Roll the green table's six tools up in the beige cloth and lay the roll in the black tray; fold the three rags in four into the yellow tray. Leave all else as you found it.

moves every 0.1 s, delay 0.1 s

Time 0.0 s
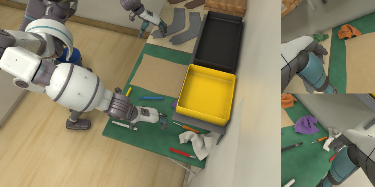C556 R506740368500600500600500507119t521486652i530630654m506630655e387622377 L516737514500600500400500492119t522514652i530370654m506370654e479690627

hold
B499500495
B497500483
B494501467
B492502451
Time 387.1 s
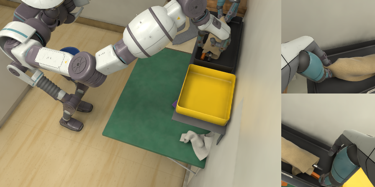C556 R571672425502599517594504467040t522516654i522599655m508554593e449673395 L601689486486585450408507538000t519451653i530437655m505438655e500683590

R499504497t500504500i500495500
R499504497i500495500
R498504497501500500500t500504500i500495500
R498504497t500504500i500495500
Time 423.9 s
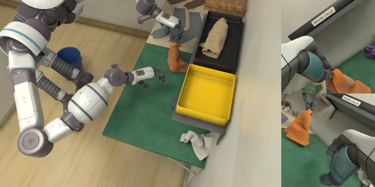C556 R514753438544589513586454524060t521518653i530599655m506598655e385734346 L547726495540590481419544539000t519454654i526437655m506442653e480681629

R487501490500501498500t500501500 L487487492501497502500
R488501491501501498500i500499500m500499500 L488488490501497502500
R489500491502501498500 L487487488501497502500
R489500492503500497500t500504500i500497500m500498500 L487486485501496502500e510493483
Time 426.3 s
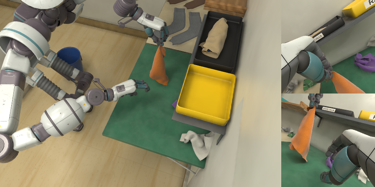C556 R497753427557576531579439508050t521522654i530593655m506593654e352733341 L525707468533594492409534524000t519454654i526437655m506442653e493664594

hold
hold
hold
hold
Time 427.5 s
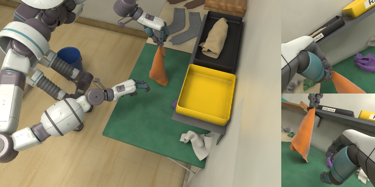C556 R497753427557576531579439508050t521522654i530593655m506593654e352733341 L525707468533594492409534524000t519454654i526437655m506442653e493664595

hold
R502501503500500499500 L503501503499500500500
R504503507i500501500 L506503506497501501500
R506504510500500499500 L508505509496502501500
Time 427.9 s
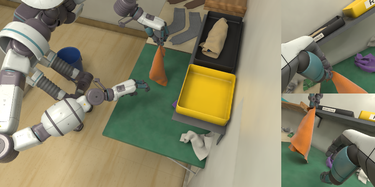C556 R498754428557576531578438508050t521522654i530593655m506593654e353735341 L526707469532594490409534524000t519454654i526437655m506442653e492666597

R508503511500500498500 L509506511495503502500
R508503512 L510507512495503502500
R508505513500500498500t500499500m500501500 L511507512494503502500
R509505513 L511508513494503502500e493515526
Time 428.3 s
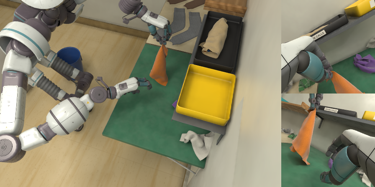C556 R501755433559575531577436508051t521522654i530594655m506593654e358741343 L530710473529594482409533525000t519454654i526437655m506442653e491672606

R510506514500500498500 L512508514494504502500e491514527
R510505515 L513508515493504503500
R510506516499500498500i500501500 L514509515493504503500
R511505516499500498500 L514509515493503503500
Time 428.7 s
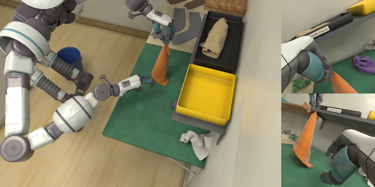C556 R505758439560573531575435508052t521522654i530594655m506594655e365748346 L535714478524593472409532527000t519454654i526437655m506442653e487679617

R511506515500500498500 L513509515493504502500
R511505515500500498500e516514508 L513509514493504502500
R510505516500499498500t500499500m500501500 L513509515493504503500
R510505515499499498500 L513508514493503503500
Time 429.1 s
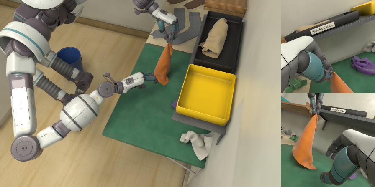C556 R510760445562572531573432509052t521522654i530595655m506594655e371754350 L540717484519591463410531529000t519454654i526437655m506442653e483686626

R510506514499500498500 L513508514493503502500
R510505513500500498500 L512508513493503502500e488509518
R509505513500500498500i500501500 L511508513494504502500e489508515
R508504512500500498500 L510507512495503502500
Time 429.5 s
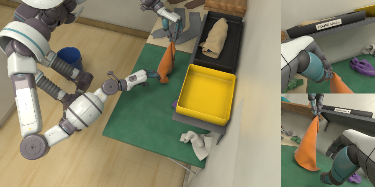C556 R514762451564570531571431510053t521521654i530595655m506595655e377761354 L545720489514587454410531531000t519454654i526437655m506442653e479691633

R507504511 L510507510495503502500
R507503509500500499500 L509505509495502502500
R505503508500500499500 L507504508496502501500
R503502505
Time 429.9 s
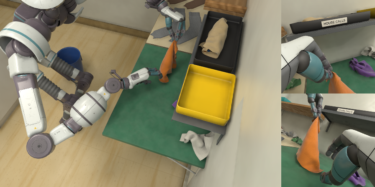C556 R517763456565569531570429510054t521521654i530595655m506595655e381765357 L548723493510584447410531532000t519454654i526437655m506442653e476694637

L501501502499500500500
hold
hold
hold
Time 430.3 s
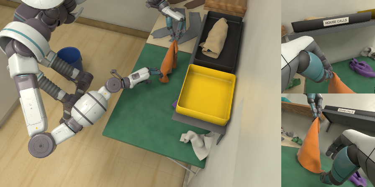C556 R517763455565569531570429510054t521521654i530595655m506595655e381766358 L548723493510584447410531532000t519454654i526437655m506442653e475695638

hold
hold
hold
hold
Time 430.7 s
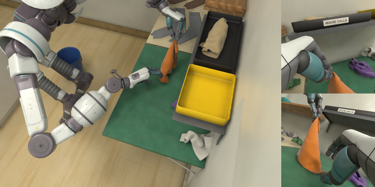C556 R517763456565569531570429510054t521521654i530595655m506595655e381766358 L548723493510584447410531532000t519454654i526437655m506442653e475695638

hold
hold
hold
hold
